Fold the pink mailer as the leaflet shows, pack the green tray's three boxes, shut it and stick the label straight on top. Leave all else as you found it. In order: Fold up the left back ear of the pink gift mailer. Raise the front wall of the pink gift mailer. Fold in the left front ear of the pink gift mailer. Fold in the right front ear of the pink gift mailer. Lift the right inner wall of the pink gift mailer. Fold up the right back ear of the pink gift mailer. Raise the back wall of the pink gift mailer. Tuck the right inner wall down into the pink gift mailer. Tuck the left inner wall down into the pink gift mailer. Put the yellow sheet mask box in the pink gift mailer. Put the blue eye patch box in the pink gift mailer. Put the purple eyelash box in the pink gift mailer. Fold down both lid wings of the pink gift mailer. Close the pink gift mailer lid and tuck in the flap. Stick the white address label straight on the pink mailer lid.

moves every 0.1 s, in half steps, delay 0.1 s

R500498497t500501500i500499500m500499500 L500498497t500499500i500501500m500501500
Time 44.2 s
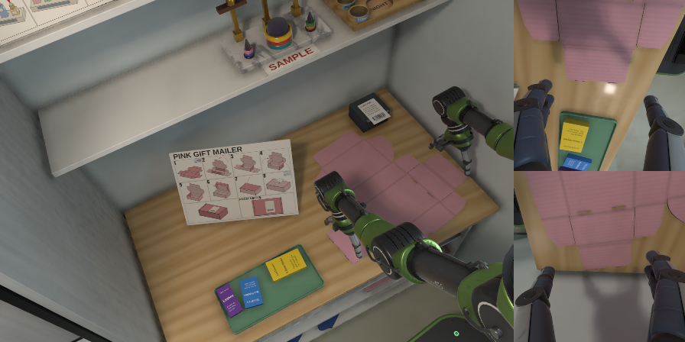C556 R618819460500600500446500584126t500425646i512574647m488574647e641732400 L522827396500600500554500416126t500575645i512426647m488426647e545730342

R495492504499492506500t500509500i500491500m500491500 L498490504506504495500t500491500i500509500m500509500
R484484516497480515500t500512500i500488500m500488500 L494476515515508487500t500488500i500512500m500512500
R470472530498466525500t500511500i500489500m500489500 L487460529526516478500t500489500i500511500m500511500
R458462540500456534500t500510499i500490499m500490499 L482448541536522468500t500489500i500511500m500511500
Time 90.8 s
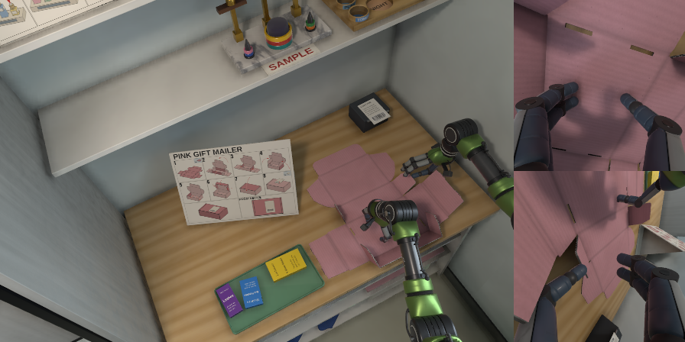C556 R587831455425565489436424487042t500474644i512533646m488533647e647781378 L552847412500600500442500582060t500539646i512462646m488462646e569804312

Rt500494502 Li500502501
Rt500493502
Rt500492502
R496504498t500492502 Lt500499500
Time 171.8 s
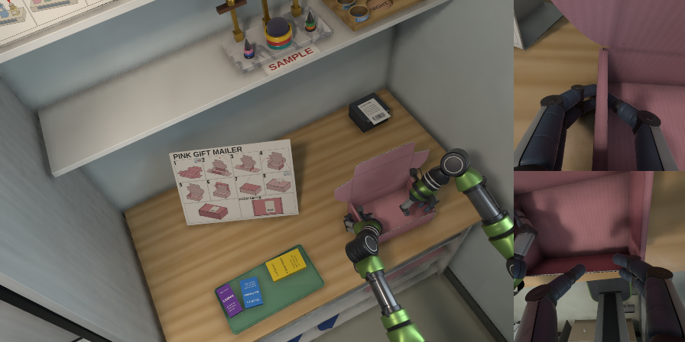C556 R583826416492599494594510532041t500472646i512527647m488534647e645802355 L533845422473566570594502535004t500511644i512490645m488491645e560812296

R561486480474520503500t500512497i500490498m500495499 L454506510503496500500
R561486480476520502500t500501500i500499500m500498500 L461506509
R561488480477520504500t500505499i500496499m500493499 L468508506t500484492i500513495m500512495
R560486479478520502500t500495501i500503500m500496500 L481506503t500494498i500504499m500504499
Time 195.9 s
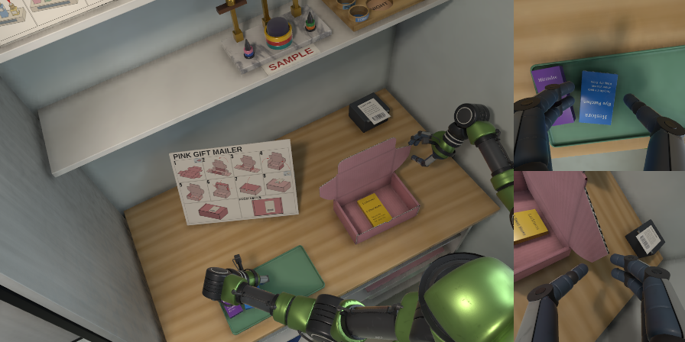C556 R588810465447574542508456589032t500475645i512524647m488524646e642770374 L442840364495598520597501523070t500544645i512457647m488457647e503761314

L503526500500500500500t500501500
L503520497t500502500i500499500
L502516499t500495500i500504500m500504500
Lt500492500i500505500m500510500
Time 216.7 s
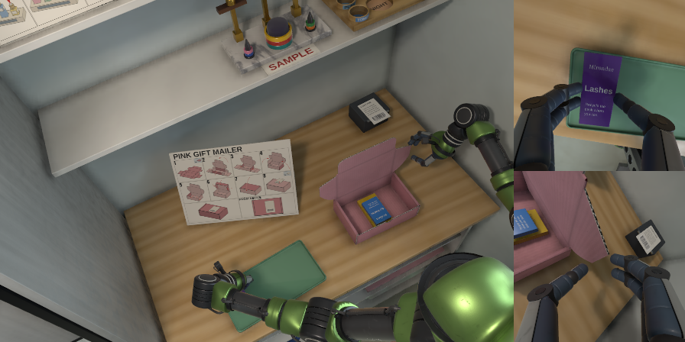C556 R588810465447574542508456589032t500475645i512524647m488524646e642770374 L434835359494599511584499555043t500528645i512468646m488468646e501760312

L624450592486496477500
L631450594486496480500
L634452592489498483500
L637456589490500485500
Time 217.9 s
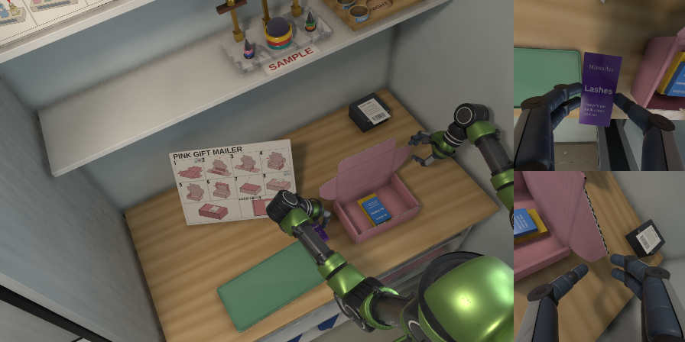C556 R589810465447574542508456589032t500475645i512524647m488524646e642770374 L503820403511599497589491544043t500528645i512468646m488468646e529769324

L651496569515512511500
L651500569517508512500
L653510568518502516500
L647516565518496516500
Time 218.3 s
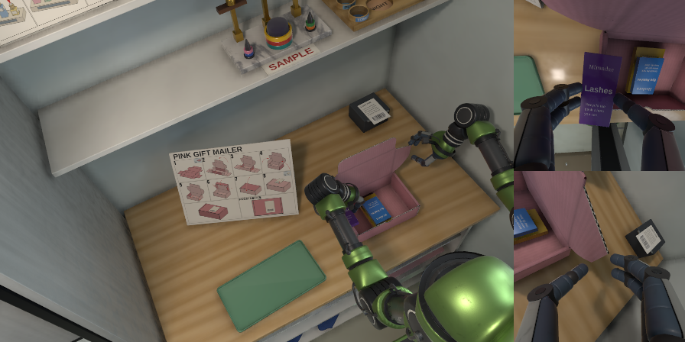C556 R589810465447574542508456589032t500475645i512524647m488524646e642770374 L529819415505600504593494537043t500528645i512468646m488468646e539770325

L620516554516494516500
L586516538513494510500
L550528523509496508500
L530542514
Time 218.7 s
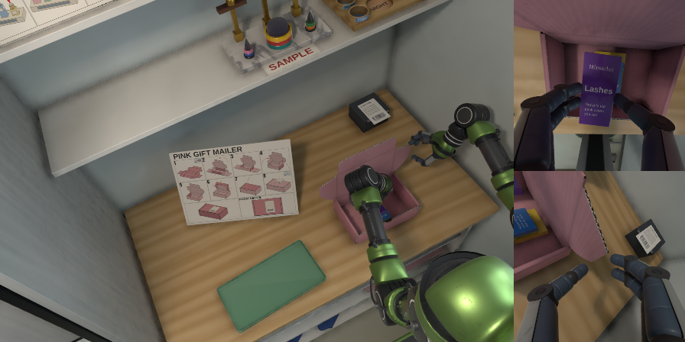C556 R589810465447574542508456589032t500475645i512524647m488524646e642770374 L550822425496599512592499538043t500528645i512468646m488468646e547771326

L515546506503498503500
L507540502
L502532499
L500530497
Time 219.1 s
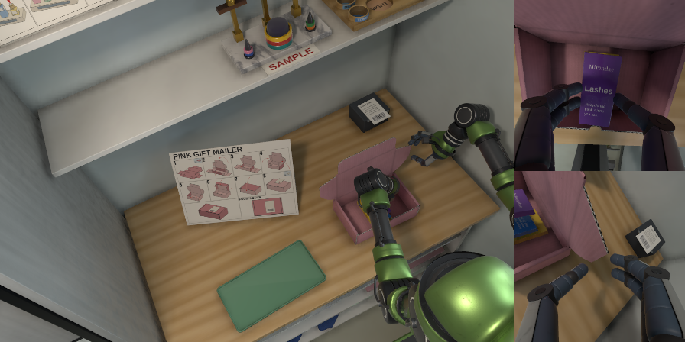C556 R589810465447574542508456589032t500475645i512524647m488524646e642770374 L554829427493599514592500540043t500528645i512468646m488468646e548770326

L499530498
L499528498
L499522498
L500514497t500494499i500506499m500506499
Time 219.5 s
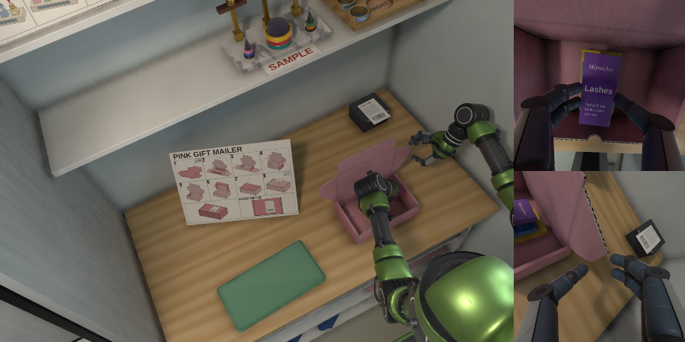C556 R589810465447574542508456589032t500475645i512524647m488524646e642770374 L554834427493599514592500540043t500528645i512468646m488468646e548770326

L500508497t500498500i500502500m500502500
Lt500501500i500499500m500499500
Lt500502500i500498500m500498500
Lt500503500i500497500m500497500
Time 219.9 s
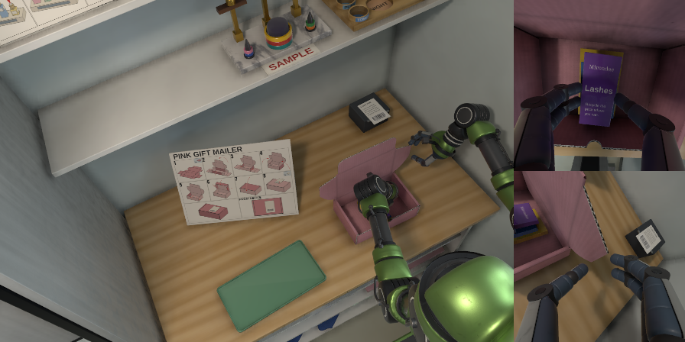C556 R589810465447574542508456589032t500475645i512524647m488524646e642770374 L554837427493599514592500540045t500529645i512468647m488467647e548770326

Lt500504500i500496500m500496500
Lt500504500
Lt500505500i500499500m500499500
hold
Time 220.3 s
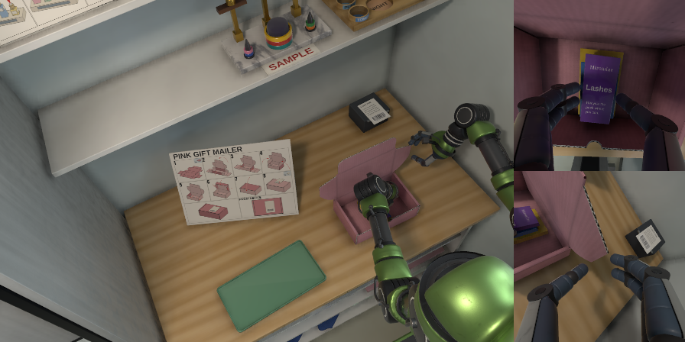C556 R589810465447574542508456589032t500475645i512524647m488524646e642770374 L554837427493599514592500540053t500533645i512464646m488463647e548770326

hold
L500496497
L500486497
L500474497
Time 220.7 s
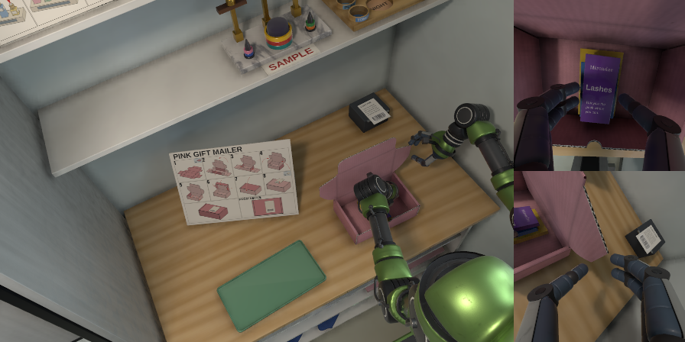C556 R589810465447574542508456589032t500475645i512524647m488524646e642770374 L554836427493599514592500540056t500537645i512464646m488463647e548770326

L502452496
L498436491502504499500t500496500i500504500m500504500
L479426478502516493500t500488500i500512500m500512500
L452428462505534488500m500512500
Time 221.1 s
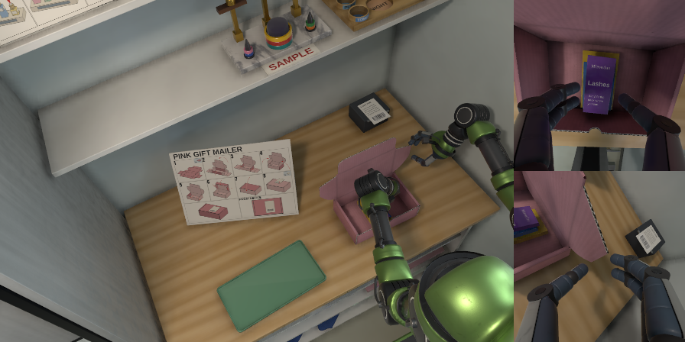C556 R589810465447574541508456589032t500475645i512524647m488524646e642770374 L554828427494599515592500539053t500535645i512466647m488465647e548771325

L414432447511548488500t500497500i500502500m500503500
L381438438519554492500t500498500i500502500m500502500
L355452436526552500500t500498500i500502500m500502500
L341466440531546506500t500493499i500506499m500506499
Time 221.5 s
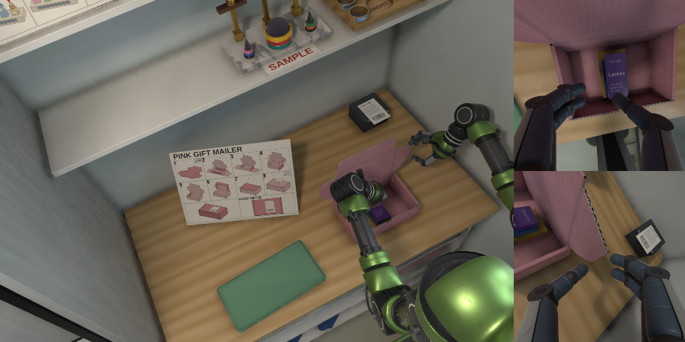C556 R589810465446574541508456589032t500475645i512524647m488524646e642770374 L540817419505597523599492513037t500527645i512473647m488473647e544772321

L338478452539542512500t500499500i500501500m500501500
L345486467547540516500t500496499i500504499m500504499
L372490500556548521500t500502501i500500501m500500501
L402492532565560524500
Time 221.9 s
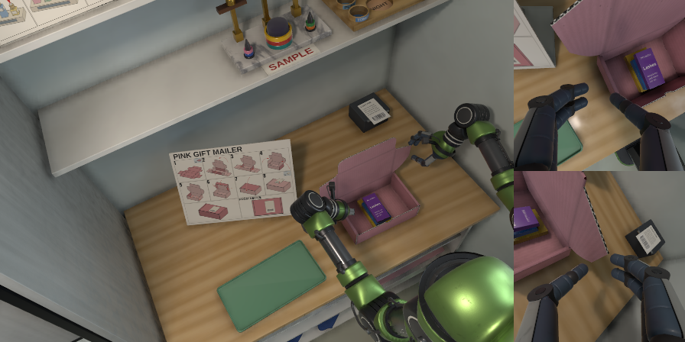C556 R589810465447574542508456589032t500475645i512524647m488524646e642770374 L513813412507589544599499486029t500523645i512477646m488477646e537773316

L432490559566572529500
L453488568560574531500
L471488558546562527500
L484490540531544518500
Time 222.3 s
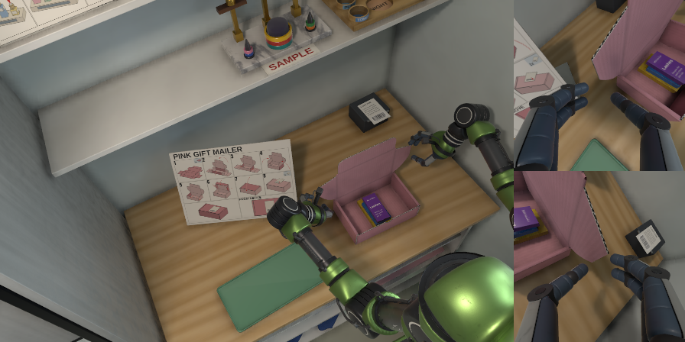C556 R588810465447574542508456589032t500475645i512524647m488524646e642770374 L501811422518570569584525453032t500525646i512476647m488476647e530770321

L491492520517524512500
L496494508508512506500
hold
L500498500
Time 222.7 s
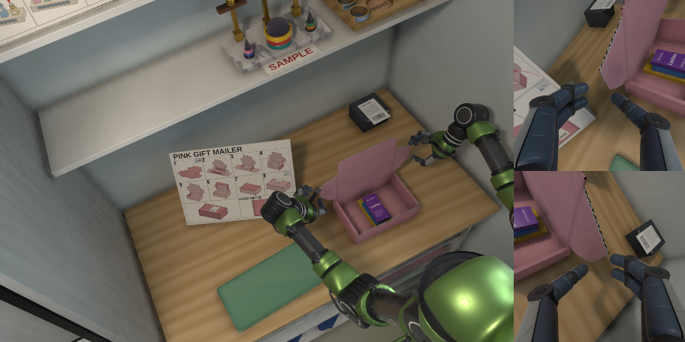C556 R589810465447574542508456589032t500475645i512524647m488524646e642770374 L500810426525564573574536444032t500525646i512476647m488476647e525767326

hold
hold
hold
hold
hold
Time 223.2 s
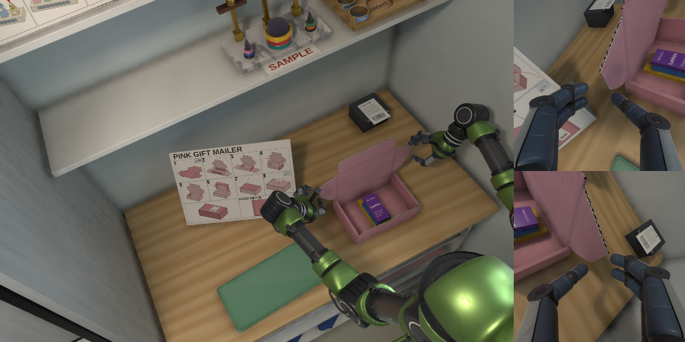C556 R588810465447574542508456589032t500475645i512524647m488524646e642770374 L500810426525564573574536443032t500525646i512476647m488476647e525767326

R489500496500496503500t500503500i500495500m500496500 L518498506502502499500t500495500i500505500m500506500
R476500496498492507500t500504500 L534498516503506497500i500506500
R465500493498490510500i500495500m500496500 L546500521502508496500t500495500i500506500m500507500
R465500490498490510500t500504500i500495500m500496500 L546500521502510496500t500495500i500506500m500505500
R471500487498492510500t500504500i500495500m500496500 L537498516t500496499i500504499m500504499
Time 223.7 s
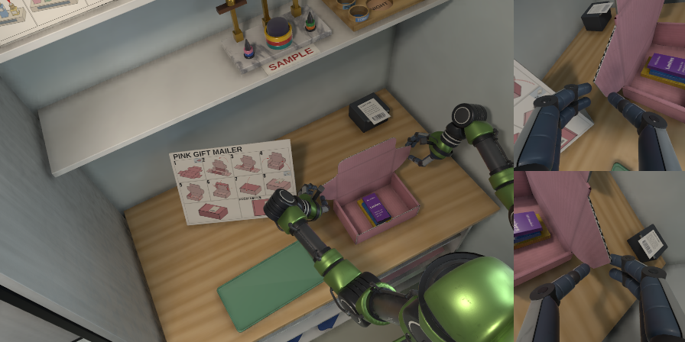C556 R585810464443572539506457590025t500478645i512520647m488521646e641769375 L504810428527563573573536442022t500520646i512481647m488481647e526767327

R480498488498494507500t500504500i500495500m500496500 L526498509502506499500t500497500i500504499m500505499
R488498492t500504500i500494499m500496500 L514498504t500495500i500506500m500506500
Rt500504500i500494499m500496500 Li500505500m500505500
Rt500504500i500495500m500496500 Lt500495500i500505500m500505500
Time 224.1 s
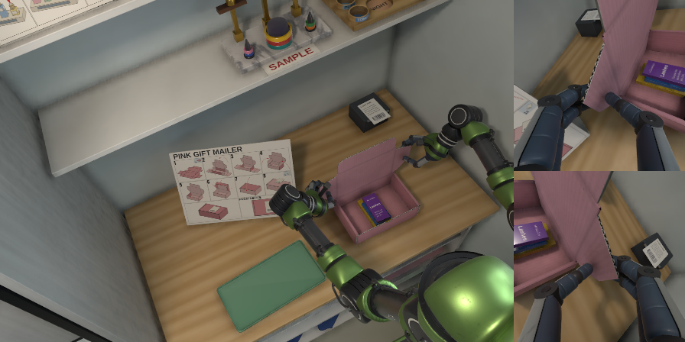C556 R581810463439570536505458591015t500483645i512514647m488516646e640769376 L509810431531562572571535439012t500516645i512486647m488487647e527766329

Rt500504500i500496500m500496500 Lt500495500i500506500m500506500
Rt500504500i500496500m500496500 Lt500495500i500505500m500506500
Rt500504500i500495500m500496500 Lt500499500i500503500m500501500
Rt500499500m500495500 Lt500495497i500503498m500504497
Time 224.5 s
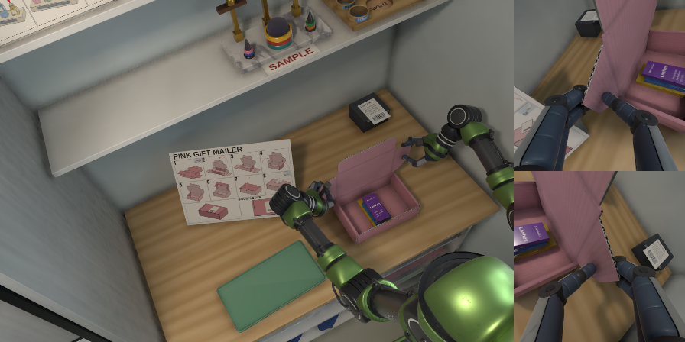C556 R581810463438570536505458591005t500488645i512508647m488512647e640769376 L509810431531562572571535439003t500511646i512492647m488492648e527766329

Rt500501499i500499499m500499499 Lt500490495i500507496m500508495
Rt500507497i500496497m500496498 Lt500487494i500509495m500511495
Rt500512495i500493496m500494497
Rt500513494i500491496m500492496
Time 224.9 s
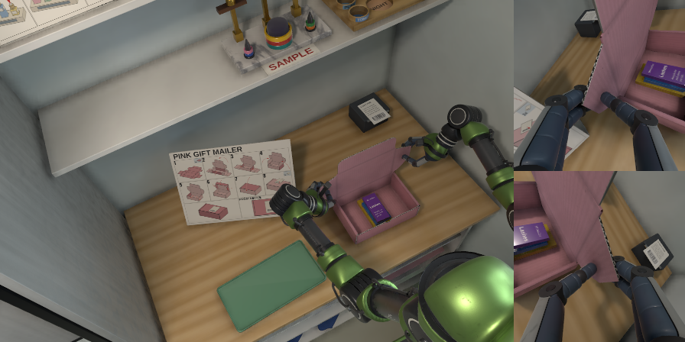C556 R581810463438570536505458591003t500489645i512507646m488510646e640769376 L509810431531562572571535439000t500510645i512493646m488493646e527766329

Rt500511495
hold
R503496497t500509496m500492497 L502498496499498498500
R504498492495508507500 L505498491498488494500
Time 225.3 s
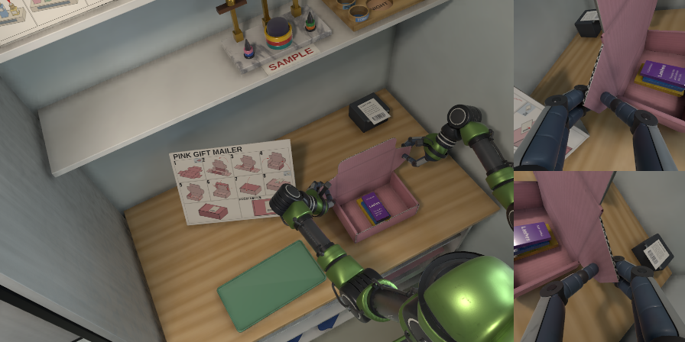C556 R580810463438570536505458591000t500491644i512507646m488509646e640769376 L509810431531562572571535439000t500510645i512493646m488493646e527766329

R506498482487520513500 L510498484493476488500
R508498472478532521500 L519498476489462481500
R507498465472542526500 L525496471490454475500
R504500458469546528500 L533498470489448471500
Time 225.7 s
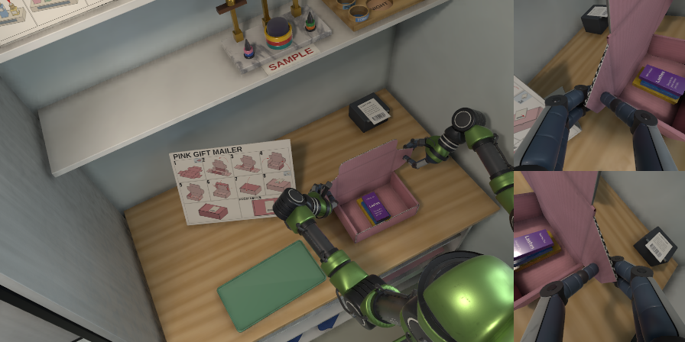C556 R581810460438569537519467592000t500491644i512506646m488510646e642770373 L511810429525564573582527449000t500509645i512494646m488492647e529768325

R499500454467548530500 L538500471490446469500
R492502452473550530500t500507497m500490495 L542502475497446471500m500513494
R484504453483552530500 L547506479505444475500
R480508451493556529500t500505498i500490495m500489495 L548508483515442480500
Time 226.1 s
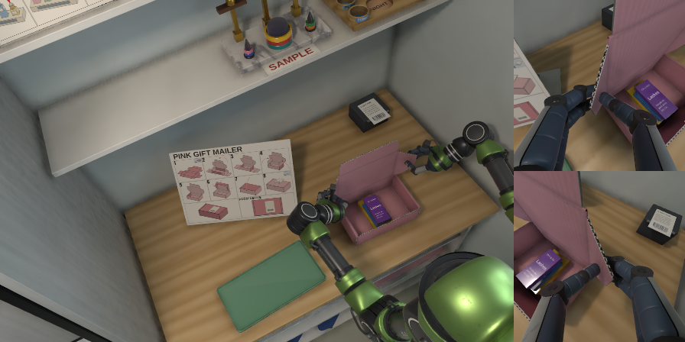C556 R582811453438565544549488587000t500493643i512507646m488510646e645774362 L516811424512564576597510477000t500507644i512493646m488492647e537773314

R478508451500558528500 L550508485520440483500
R474510454507556530500t500505499i500489495m500492497 L549510487527442488500t500492496i500510496m500510496
R473514458516554531500 L546514490534446490500
R478522458526546531500 L543522485540456498500
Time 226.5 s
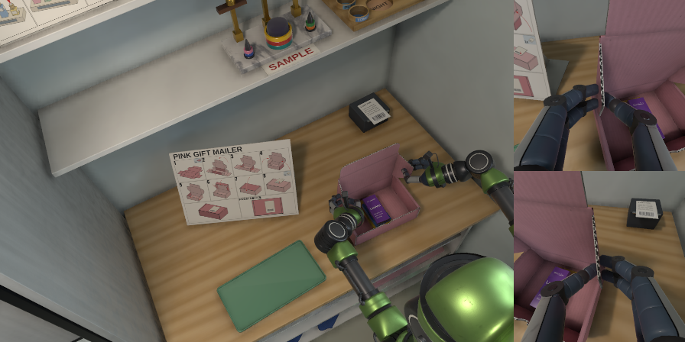C556 R578812446446556563575499566000t500492644i512507646m488508645e649776344 L524812422489555583599501512000t500508644i512492646m488494646e548776298

R489532455536538530500t500507497m500495499 L538532476546464506500
R501544455543526524500 L530544467545476517500i500511496m500507498
R512554459548514517500 L523554462543486524500
R517564465551504505500i500487494m500497499 L515562464537496535500
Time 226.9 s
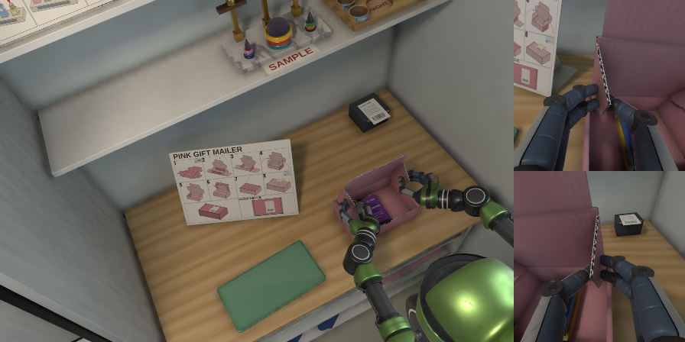C556 R576816440454532583587501548000t500491644i512508646m488507645e656776330 L529816419471532590595499531000t500509645i512492646m488495646e553776285

R517566473550498497500 L508564470530504540500
R512554483540496492500 L506554479521506535500
R507538489528496493500 L503536487513506525500
R503522495518496493500 L503520495507504515500
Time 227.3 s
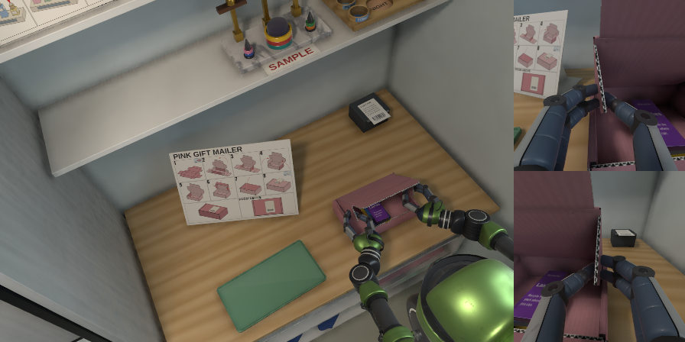C556 R580825436454510588588489547000t500491644i512508646m488507645e657776328 L530825414467510594594512532000t500509645i512491646m488495646e554776283

L503510497503504510500
R497506497
R497504497503498497500
hold
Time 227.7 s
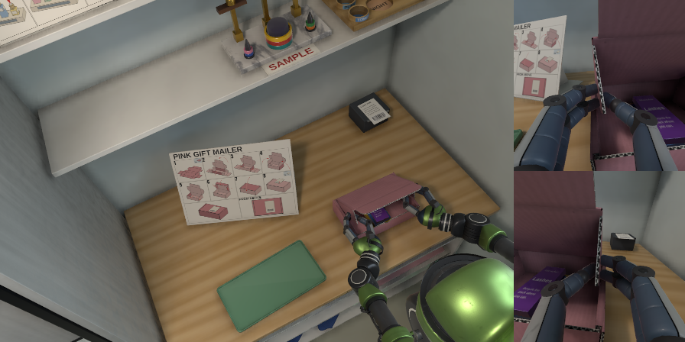C556 R580826435453506588587485547000t500491644i512508646m488506645e656776329 L530826413468506594594515531000t500509645i512491646m488495646e553776284

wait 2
Rt500510495i500484493m500495498 L503500500t500492497i500509497m500504498
Rt500518490i500478489m500489495 L502498496t500497499i500503499m500501499
Rt500520489i500477488m500488494 L501498494t500501500i500499500m500499500
Ri500476487m500488494 L501498489t500502500i500498500m500498500
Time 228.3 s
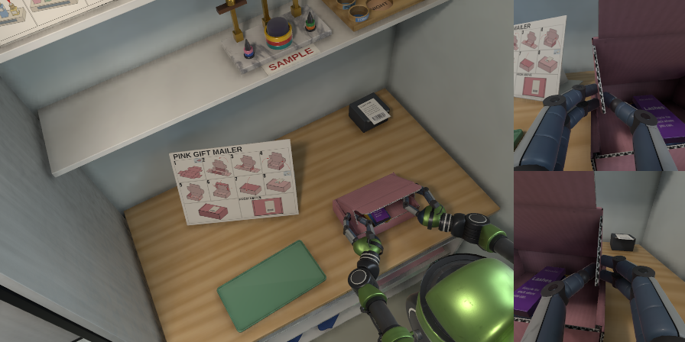C556 R580826435453505588587484547000t500492644i512508646m488506645e656776329 L530826413468506595594516531000t500510645i512490647m488494646e553776284

L509498474t500504500i500497500m500497500
L517496455t500500499i500501500m500501500
L525494433t500504500i500497500m500496500
L526492421502500499500t500504500i500497499m500493499
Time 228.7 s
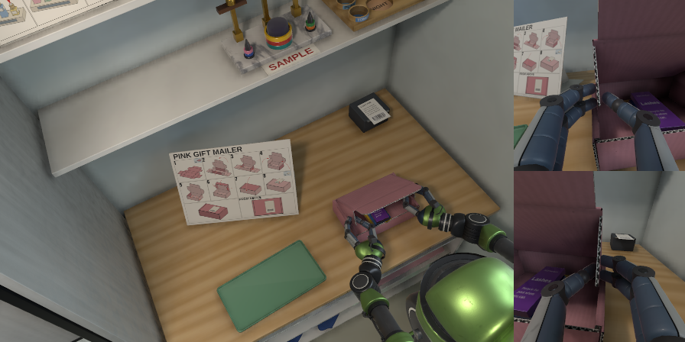C556 R580826435453505588587484547000t500492644i512508646m488505645e656776329 L532826408468506595594516530006t500512645i512487647m488491647e555776280

L513486424507504484500t500513501i500486499m500482499
L493478435516510463500t500516501i500485500m500481500
L470464436527516441500m500486500
L459452432534524428500m500494500
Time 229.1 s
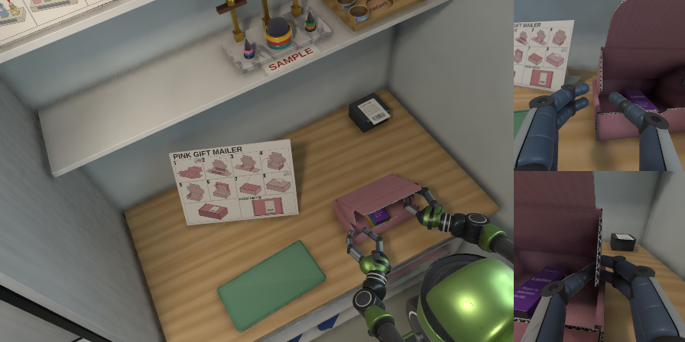C556 R580826435453505588587484547000t500492644i512508646m488505645e656776330 L533824396472505596596503528034t500526646i512475647m488475646e559774271

L460428437535534432500m500498500
L470406452533544446500
L491388479524554470500
L508380506514560491500
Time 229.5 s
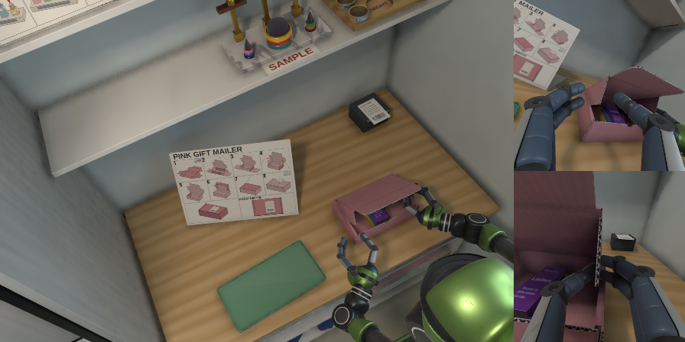C556 R580826435453505588587484547000t500492644i512508646m488505645e656776330 L528811386492494600593464505042t500530646i512471647m488471646e566774276

L530386540503562516500
L548402564495558538500
L563420583489550556500
L574436592485542567500
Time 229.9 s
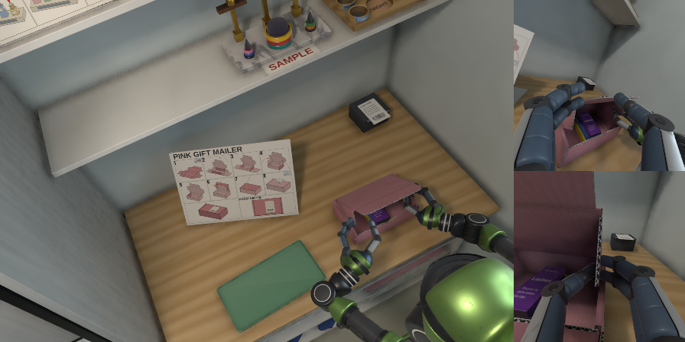C556 R580826435453505588587484547000t500492644i512508646m488505645e656776330 L534793393528494596592473472042t500530646i512471647m488471646e560776283

L578450597485534572500
L578460594486530577500
Ri500475486m500489495 L571472582488528583500
L563482567490526591500
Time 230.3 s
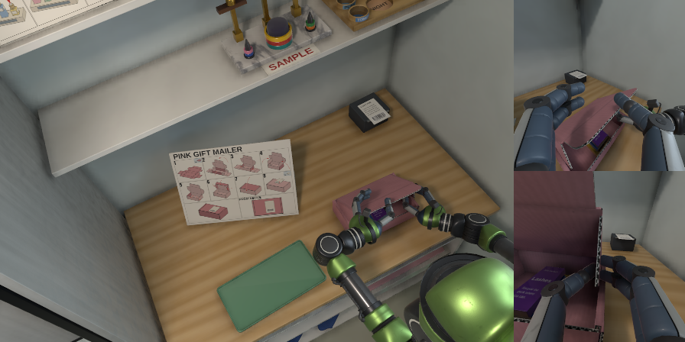C556 R580826435453505588587484547000t500492644i512508646m488505645e656776329 L548785409544519588588508454042t500530646i512471647m488471646e551777292

L559490555491524596500
L557496546490520597500
L559502542490512597500
L559506539491506599500
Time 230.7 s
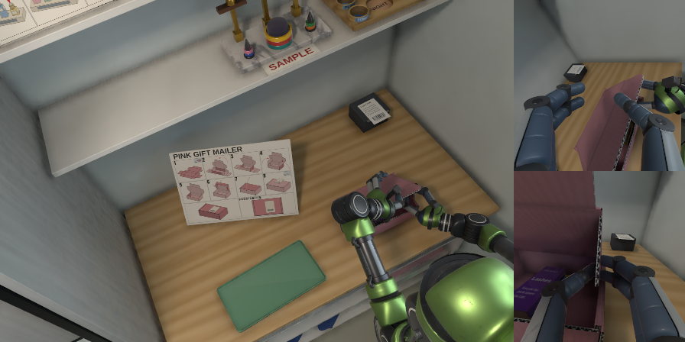C556 R580826435453505588587484547000t500492644i512508645m488505645e656776329 L558785418537547580565549441042t500530646i512471647m488471646e547776303

L562508537494500599500
L559508534497496596500
L549504524500494578500
L534502516501494554500
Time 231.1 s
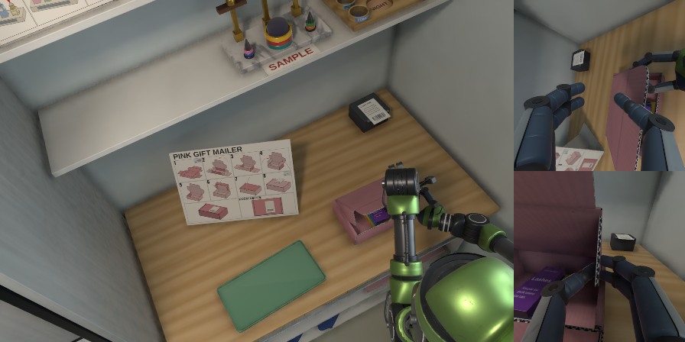C556 R580826435453505588587484547000t500492644i512508645m488505645e656776329 L567787425505563578528574439042t500530646i512471647m488471646e552774313

L516502507500496531500
L507500502
L502500499499500506500
Rm500490496
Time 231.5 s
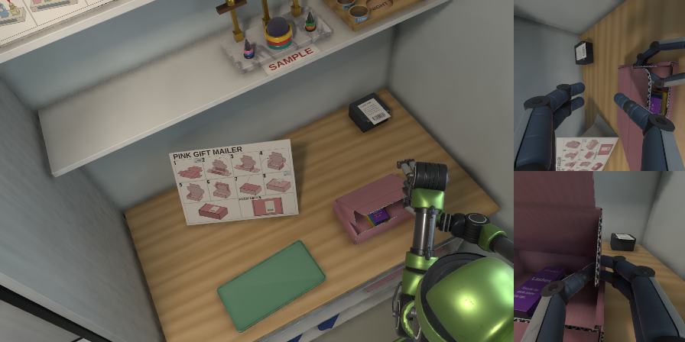C556 R580826435453505588587484547000t500492644i512508645m488505645e656776329 L570787427492562578515578439042t500530646i512471647m488471646e556773317

hold
L499500498
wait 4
L497500497
hold
hold
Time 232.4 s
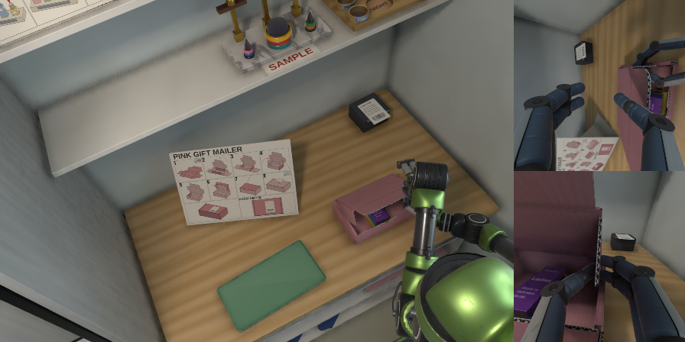C556 R580826435453505588587484547000t500492644i512508645m488505645e656776329 L570787427492562578515578439042t500530646i512471647m488471646e556773317

hold
L501508489500500503500
L506518479498500504500
L511530470497500505500
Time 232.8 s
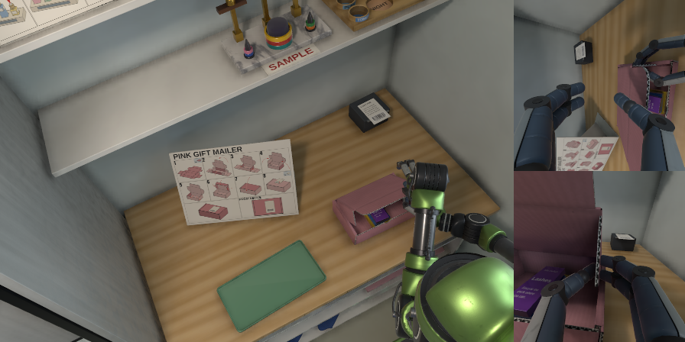C556 R580827435453505588587484547000t500492644i512508645m488505645e656776329 L570788426491563578514578439042t500530646i512471647m488471646e556773316

L514538467495500504500
L514548467494500505500
L513554469494498505500
L509560480497498505500
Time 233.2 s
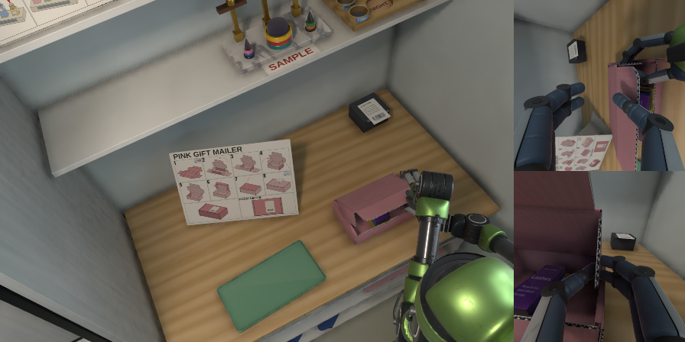C556 R580827435453505588587484548000t500492644i512507645m488505645e656776329 L573795421489564576512576437040t500528645i512471647m488471646e556775312

L502564490501496504500t500503500
L495564504504496502500t500504500
L489562515506492498500t500507501
L482554525496482485500t500509502
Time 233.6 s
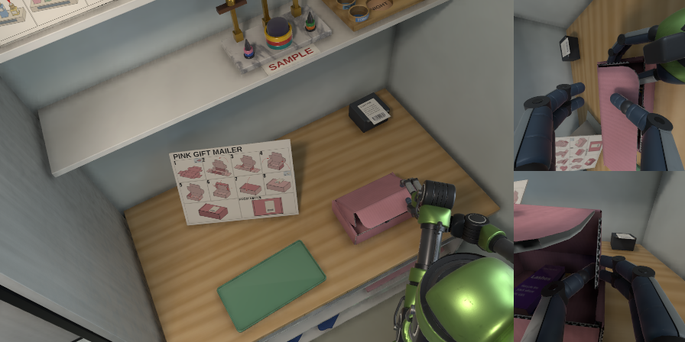C556 R580827435453505588587484548000t500492644i512507645m488505645e656776330 L573805420486564575512577437036t500524644i512471647m488471646e555775308

L475546536485476476500t500510502
L473534546488478479500t500511502
L474524547498486488500t500508502
L486514524499494496500
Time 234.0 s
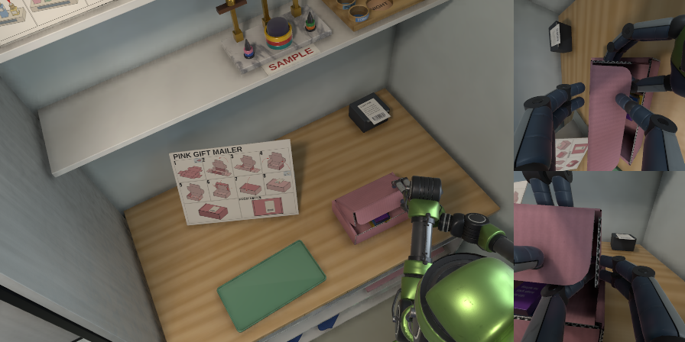C556 R580827436453505588586484548000t500492644i512507645m488505645e656776330 L569812426485570570527571435045t500533645i512471647m488471646e555774314

L500504497492498496500t500501501
L507498481487500497500t500499500
L507498481490500498500t500497500
L504498489494500499500t500496500
